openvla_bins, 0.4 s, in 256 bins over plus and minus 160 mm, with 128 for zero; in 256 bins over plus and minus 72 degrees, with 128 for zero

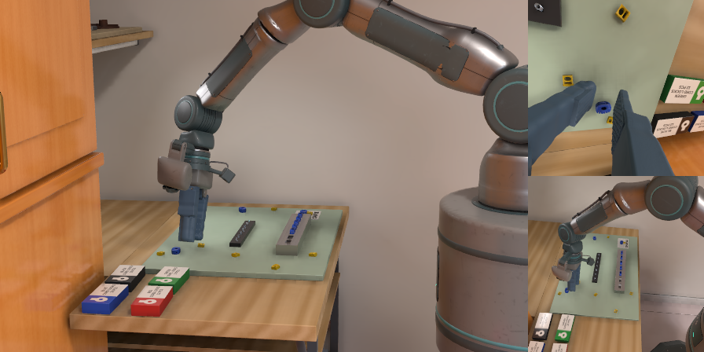R -155 122 1786, -8 99 -9, -28 -11 -95, 27. Base. Camera 536, -1 -98 -21

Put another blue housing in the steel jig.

118 136 126 138 115 126 76 128 128 128
